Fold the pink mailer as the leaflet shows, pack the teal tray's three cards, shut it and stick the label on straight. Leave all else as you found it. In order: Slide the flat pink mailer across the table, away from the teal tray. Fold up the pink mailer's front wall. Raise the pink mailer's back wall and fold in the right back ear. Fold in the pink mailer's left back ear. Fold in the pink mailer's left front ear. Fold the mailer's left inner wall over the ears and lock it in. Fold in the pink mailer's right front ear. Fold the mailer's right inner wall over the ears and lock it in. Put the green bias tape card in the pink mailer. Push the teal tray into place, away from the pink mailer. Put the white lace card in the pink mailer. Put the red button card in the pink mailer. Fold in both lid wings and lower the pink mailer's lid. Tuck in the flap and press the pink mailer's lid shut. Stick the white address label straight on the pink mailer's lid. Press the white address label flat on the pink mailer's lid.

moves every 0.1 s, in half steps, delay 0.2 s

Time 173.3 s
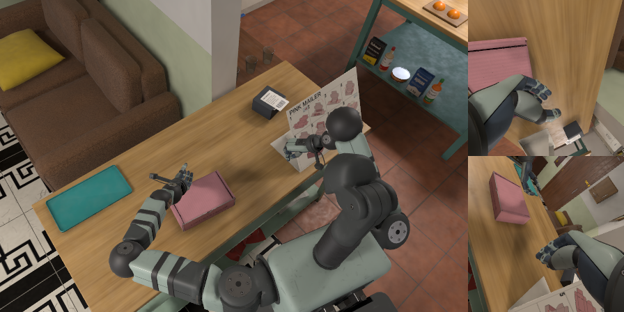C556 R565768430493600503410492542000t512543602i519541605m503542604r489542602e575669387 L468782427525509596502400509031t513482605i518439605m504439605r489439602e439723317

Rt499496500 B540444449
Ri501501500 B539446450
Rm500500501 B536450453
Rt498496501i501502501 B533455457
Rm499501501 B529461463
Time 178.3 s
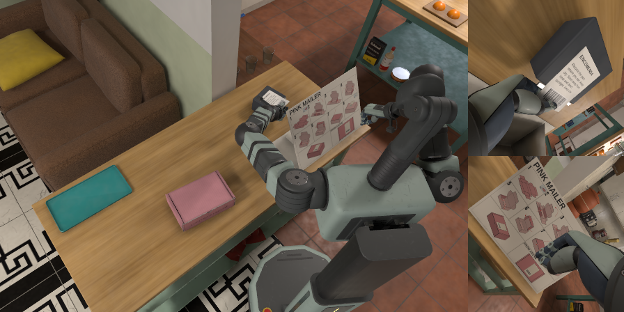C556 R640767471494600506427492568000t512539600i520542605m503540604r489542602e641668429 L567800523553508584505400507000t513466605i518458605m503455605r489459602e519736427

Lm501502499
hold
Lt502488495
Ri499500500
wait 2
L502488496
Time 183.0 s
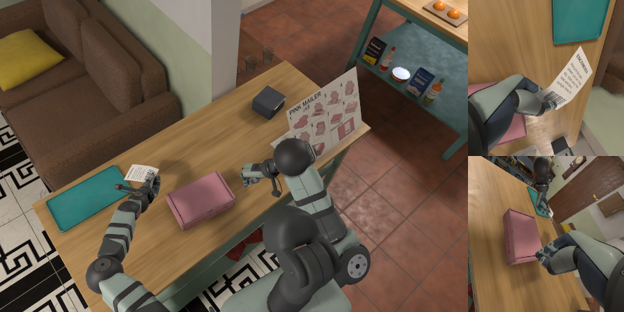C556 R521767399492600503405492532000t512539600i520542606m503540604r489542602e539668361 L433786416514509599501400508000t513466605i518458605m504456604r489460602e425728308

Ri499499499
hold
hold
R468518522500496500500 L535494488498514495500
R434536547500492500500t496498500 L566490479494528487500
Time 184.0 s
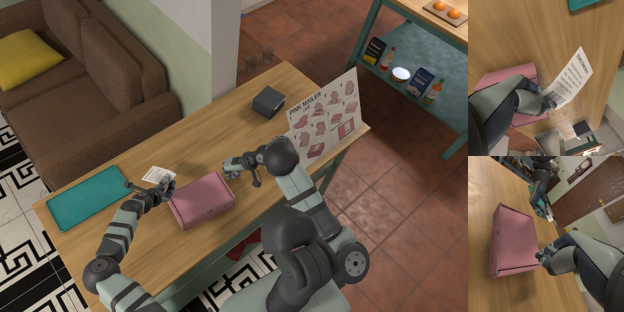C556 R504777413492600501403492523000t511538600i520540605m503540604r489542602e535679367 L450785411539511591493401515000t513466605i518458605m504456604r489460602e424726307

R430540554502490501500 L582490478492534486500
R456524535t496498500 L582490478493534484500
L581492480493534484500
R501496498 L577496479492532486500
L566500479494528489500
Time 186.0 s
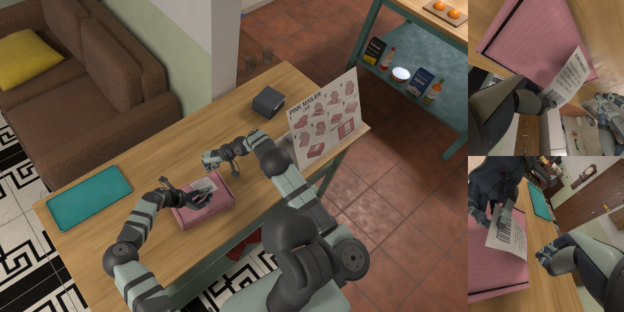C556 R487787425491600502402491516000t512538600i520542605m503540604r489542602e535698376 L485787402580506560484407532000t514465605i518457606m504456604r489460602e434727317

R448530452i499499499 L504510491502498505500
R448538452 L502512488502498505500
R467536468 L502510490503498503500
R489532485i500499500 L501508496
R501528496t495488502i500501501m500502501 L501502503
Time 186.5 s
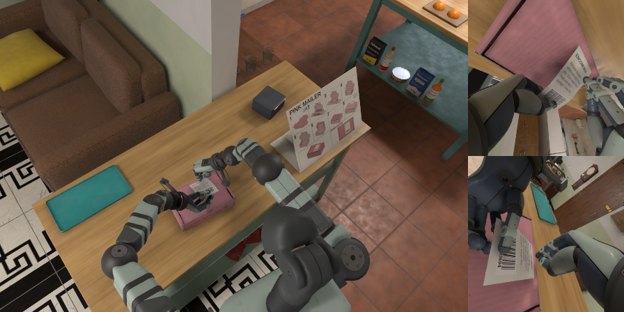C556 R478793418491600502402491516000t512538600i520541605m503540604r489542602e530701372 L486789400579508560486406531000t514465605i518457606m504456604r489460602e433728317

R503526499t495490502 L499498508
R503524497t495490501 L496498509
R501520496t499495501 L496498505t502489496i499504498
R501514498t502497501i499500500
R503512497t503498502i499500500 Lt501490496i499506497m500501499
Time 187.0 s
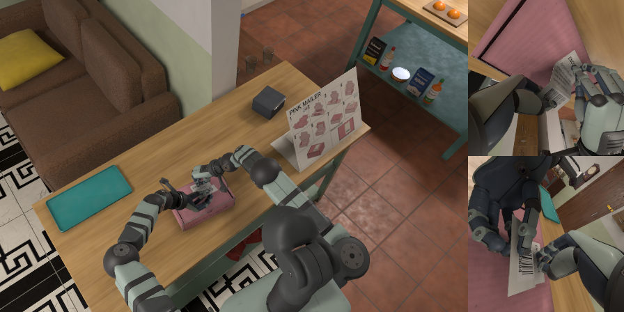C556 R477800417491600502402491516001t507528601i520542606m503541605r489542602e529707372 L485790402579508561486406530000t514465605i518456606m504456604r489460602e434728317

Rt503499502
Rt503500502 Lt499490496m500500501
Rt503500502
Rt502501502 Lt499492497i500505498
R502512494498500499500t502501501 L503496499t500497499i500502499m500500499
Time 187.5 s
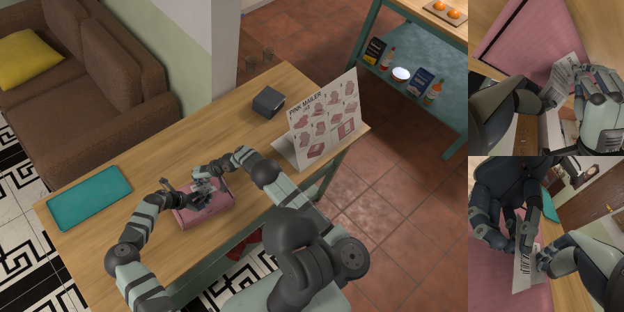C556 R477800417491600502402491516000t509528603i518542605m503540605r489542602e529708373 L485790402579508561486406530000t514465604i518456606m504457604r489460602e434728318

Rt502502501 L503496497t501500500i500499500
Rt503503501 L504496495t500501500m500499499r500499500
Li500498501m500498500r500498500
Rt502501501i499500500 L501496496t499500499m500498500
Rt501502501 L505496493t499502499i499496500m500496500r500496500
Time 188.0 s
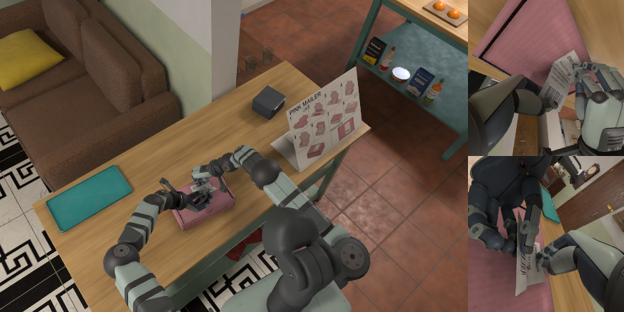C556 R477800417491600502402491516000t511533603i518542605m503541605r489542602e529708373 L485790401579508561486406530000t515468605i518455606m504457603r489460602e434728317

Rt501502501 L511498477t498507499i500492499m500492501r500492500
Rt501503501 L520496459t498502500i499495498m500497501r500495500
Rt502514494i499490496m501495498 L520494448t499503500i499495496m500495501r500493500
Rt502522489i498484493m501493496 L512490442t499505500i498496495m500492501r500492500
Rt503523487i498482492m501493496 L476484439500502500500t499508500i499493497m500489501r500490500
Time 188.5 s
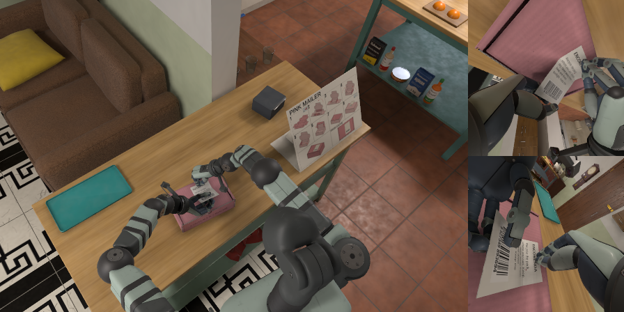C556 R477800417491600501402491516000t514536605i518544606m503542605r489542602e529707373 L487789396579508561486406530012t514472604i518444607m504450604r489453602e431728314

Rt506532478i497476487m501490494 L437478441t499511500i500493501m500488501r500490500
Rt504522487i497483491m500493496 L418474440t500511500i501494502m500489500r500489500
Rt505523486i497483491 L415472437t500512500i501493502m500489500r500488500
Rt506527482i497480489m502492495 L419472438t500512500i500491501m500488500r500487500e463478430
Rt508531477i497478486m502491494 L427474446t500508500m500493500e470484439
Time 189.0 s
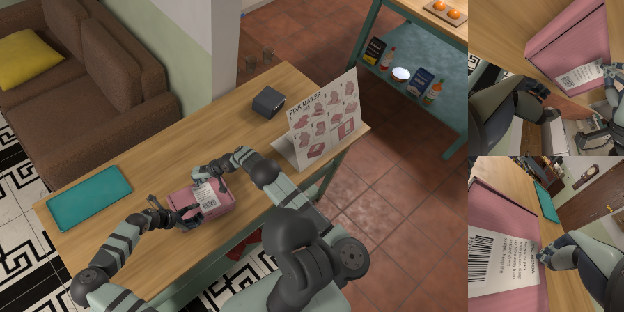C556 R476801417490600502402490516000t511542602i518540605m502539604r489542602e529708373 L475784380579508561487405530035t513483604i517436605m504435605r489438602e419724300

Rt508530478i497478487 L454482465i500496500
Rt506523484i497481489m502492495 Lm500501500
Rt507526479i497478487m501490494
Rt506524482i497480488
Rt504518487i498484492m501493496
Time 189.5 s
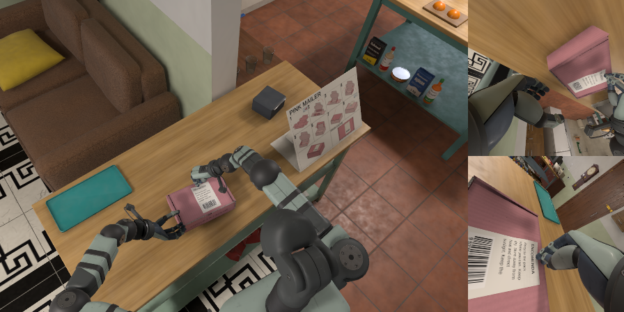C556 R476801417490600502402490516000t512546600i518539605m503540604r489542602e529708373 L462780371579508561487405530053t513493604i518428605m504427605r489427602e412719287

Rt502510494i499488495m500495498
Rt501503497i500493497m500498499
Rt500495501i502498500m500500501 L504500501
Rt500493502i503501501m501501502
Ri501502501m500502502 L504500501
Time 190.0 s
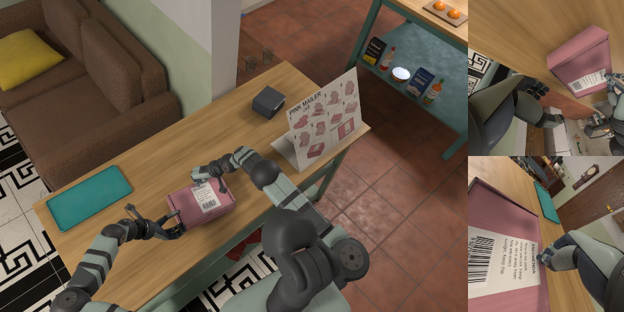C556 R476801416490600502402490516000t511544600i518539604m502539604r489542602e529708373 L462780371579508560487405530053t513493604i518428605m504427605r489427602e412719287

Rt498495501 L504500501
Ri501501501
R507502498499502497500
R508486497499506497500t497495501i501502501
R502480484500506500500i501502501
R489486461t497495501
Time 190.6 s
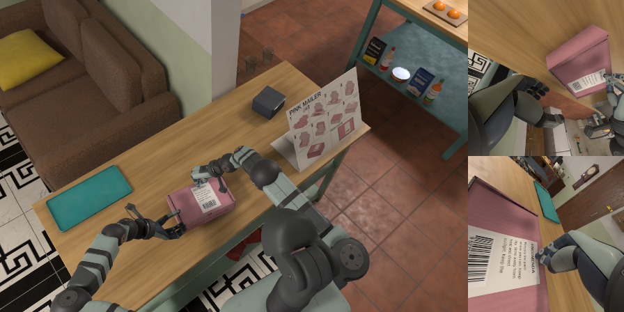C556 R477801417491600502402491517000t512542600i520539605m503539604r489542602e529708373 L462780371579508560487406530053t513493604i518428605m504427605r489427602e413719287

R485506456i501502501e490488487
R491522473e507510509
R500526494e515520517
R504516501t496494501i501502501
R506504500
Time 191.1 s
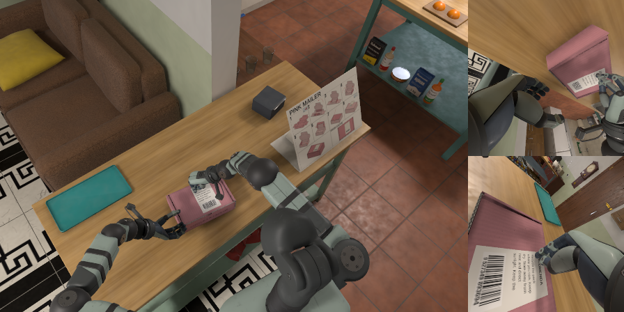C556 R474800410491600502402491519000t512542599i521540605m503539604r489542602e527703370 L462780371579508561486405530053t513493604i518428605m504427605r489427602e413719287

R506488500i502503501
R512480485t496495501
R526484461500502500500e501462492
R529502453e506478500
R517522472500500500500
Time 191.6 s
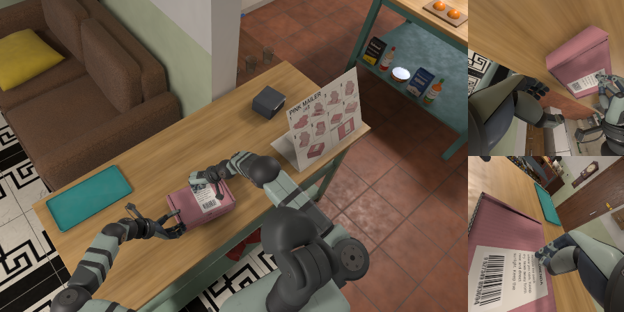C556 R475799409491600502402491519000t512541599i522541605m503538604r489542602e527700370 L462780372579508560486406530053t513493604i518428605m504427605r489427602e413719287

R505528491
Rm500502501
R504504501i500501500
R504488501
R515480482e509472499
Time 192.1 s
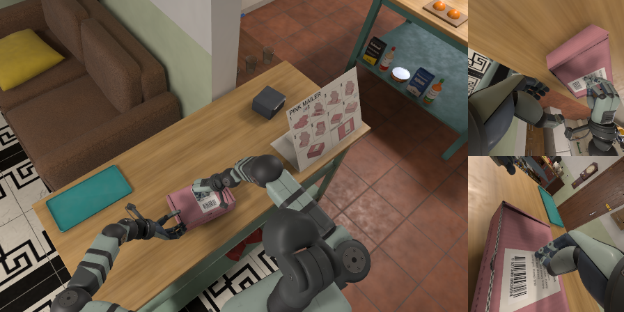C556 R478801403491600502402490520000t512540598i522541605m503538604r489542602e528698370 L462780371579508560487405530053t513493604i518428605m504427605r489427602e413719287

R534484445i500501500e512460496
R538502435e506476496
R522524459
R506528490
hold
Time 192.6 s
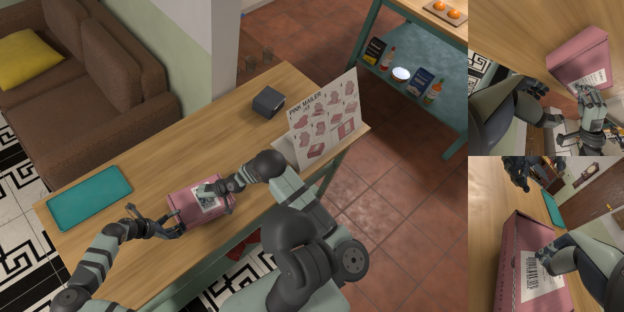C556 R482799396492600502402491520000t512539599i521540605m503538604r489542602e529692369 L462780372579508560486406530053t513493604i518428605m504427605r489427602e412719287

R503502503t495497501
R503484503
R522476511i501502501
R557484520
R565504521
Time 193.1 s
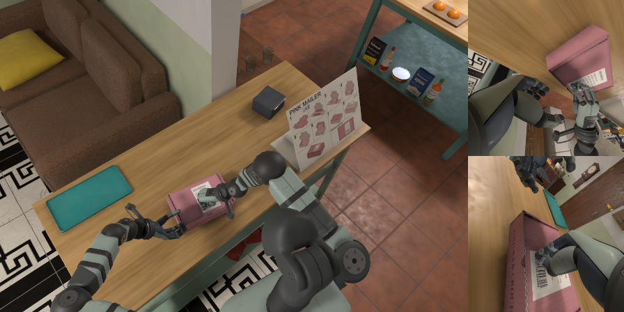C556 R484801393492600502402491520000t512539599i521540605m503538604r489542602e529692369 L462780372579508560486406530053t513493604i518428605m504427605r489427602e413719287

R540524513
R511528504
hold
R503502499
R502484501
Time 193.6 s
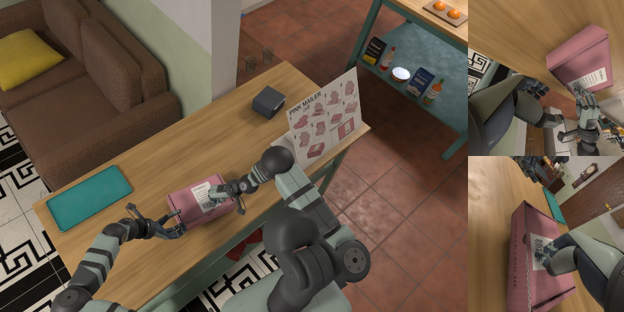C556 R493801397491600501402491520000t512539599i522541605m503538604r489542602e534693373 L463780372579508560487405530053t513493604i518428605m504427605r489427602e413719287

R494476515
R480482540
R479504543i499499500
R489524523
R498526506
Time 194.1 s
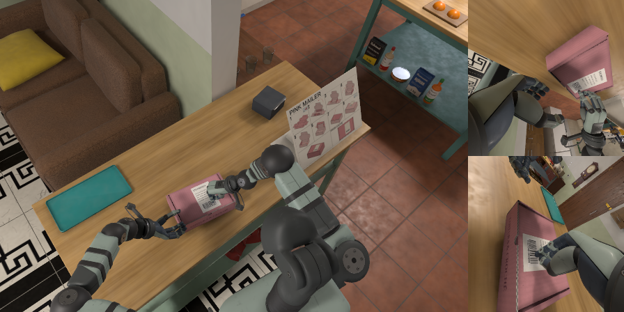C556 R491799401492600502402491520000t512539599i522542606m503538604r489542602e535692373 L462780372579508560487406530053t513493604i518428605m504427605r489427602e413719287

R500514500
R504502500
R504484500
R490476520m500502501
R471484553
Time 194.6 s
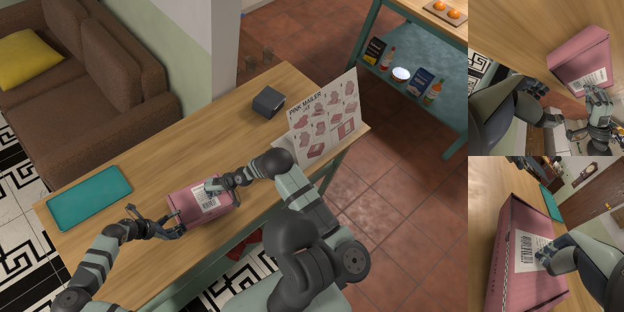C556 R489801404491600502402491520000t512539599i521541605m503538604r489542602e535696375 L462780371579508561487405530053t513493604i518428605m504427605r489427602e413719287

R469504559
R485524533
R499526508
Ri500499500
hold
